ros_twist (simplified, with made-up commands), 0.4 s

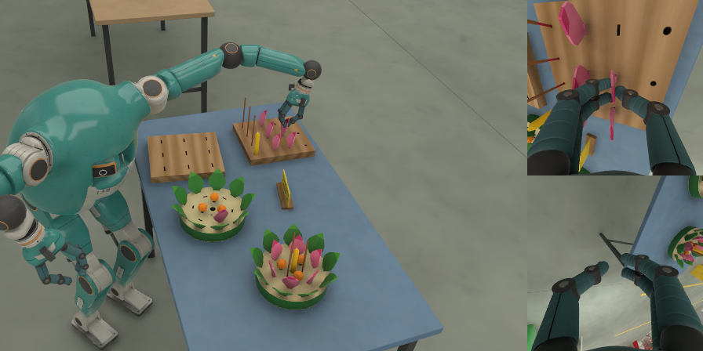R 462 -402 1011, 27 30 -91, 22 90 37, 17, tips 0 -18 146, 12 16 146, -12 17 146. L 385 657 847, -19 -23 -96, 57 77 -29, 1, tips 0 7 145, 12 -11 146, -12 -11 146. Base. Camera 1225 -843 2024, -40 65 -65, 81 58 8

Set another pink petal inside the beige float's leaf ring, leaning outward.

right_twist: {linear: {x: 0.000, y: 0.000, z: 0.000}, angular: {x: 0.00, y: 0.00, z: 0.00}}
right_gripper: {position: 0.017}
right_thumb: {thumb_x: 0.000, thumb_y: 0.000, thumb_z: 0.000}
right_index: {index_x: 0.000, index_y: 0.000, index_z: 0.000}
right_middle: {middle_x: 0.000, middle_y: 0.000, middle_z: 0.000}
left_twist: {linear: {x: 0.005, y: -0.036, z: 0.142}, angular: {x: 0.01, y: -0.09, z: -0.30}}
left_gripper: {position: 0.000}
left_thumb: {thumb_x: 0.000, thumb_y: 0.000, thumb_z: 0.000}
left_index: {index_x: 0.000, index_y: 0.000, index_z: 0.000}
left_middle: {middle_x: 0.000, middle_y: 0.000, middle_z: 0.000}
cmd_vel: {linear: {x: 0.000, y: 0.000}, angular: {z: 0.000}}
